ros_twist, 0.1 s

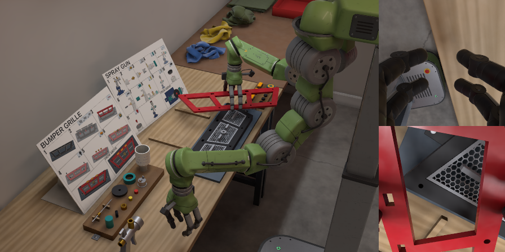R 479 -308 96, 0 0 -100, -54 84 0, 126, tips 18 -79 144, 18 77 145, -18 77 145, -18 -78 144. L 346 481 117, 0 0 -100, 96 -27 0, 29, tips 18 23 146, 18 -23 146, -18 -23 146, -18 23 146. Base. Camera -100 1379 1209, 35 -74 -58, -91 -42 0

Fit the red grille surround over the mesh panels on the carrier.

right_twist: {linear: {x: -0.027, y: 0.169, z: -0.001}, angular: {x: -0.03, y: -0.01, z: 0.88}}
right_gripper: {position: 0.125}
right_thumb: {thumb_x: 0.000, thumb_y: 0.000, thumb_z: 0.000}
right_index: {index_x: 0.000, index_y: 0.000, index_z: 0.000}
right_middle: {middle_x: 0.000, middle_y: 0.000, middle_z: 0.000}
right_ring: {ring_x: 0.000, ring_y: 0.000, ring_z: 0.000}
left_twist: {linear: {x: 0.000, y: 0.000, z: 0.000}, angular: {x: 0.00, y: 0.00, z: 0.00}}
left_gripper: {position: 0.030}
left_thumb: {thumb_x: 0.000, thumb_y: 0.000, thumb_z: 0.000}
left_index: {index_x: 0.000, index_y: 0.000, index_z: 0.000}
left_middle: {middle_x: 0.000, middle_y: 0.000, middle_z: 0.000}
left_ring: {ring_x: 0.000, ring_y: 0.000, ring_z: 0.000}
cmd_vel: {linear: {x: 0.000, y: 0.000}, angular: {z: 0.00}}
